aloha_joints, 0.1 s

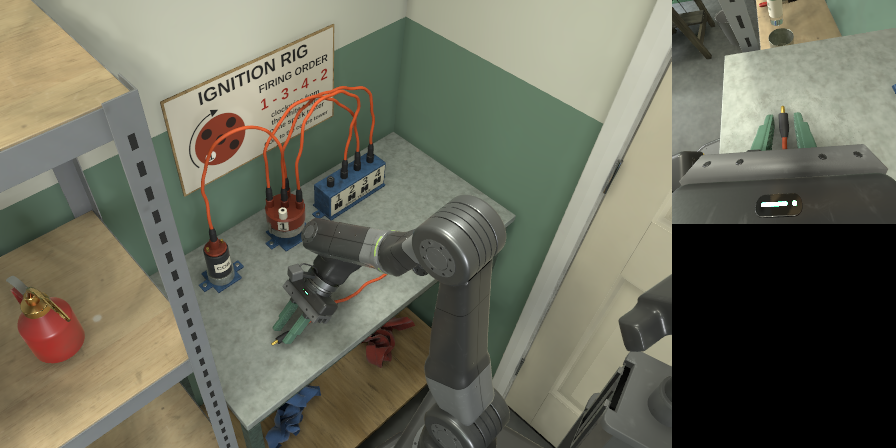R joints 11 21 101 51 63 71, 456 40 24, 22 67 -71, 95 -32 0, 28. Torso joints 256. Camera 3 534 1099, 37 -56 -74, -83 -56 1
[0.192, 0.360, 1.759, 0.897, 1.104, 1.247, 0.25, 0.256]

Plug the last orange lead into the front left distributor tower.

[0.187, 0.379, 1.768, 0.909, 1.083, 1.226, 0.25, 0.257]
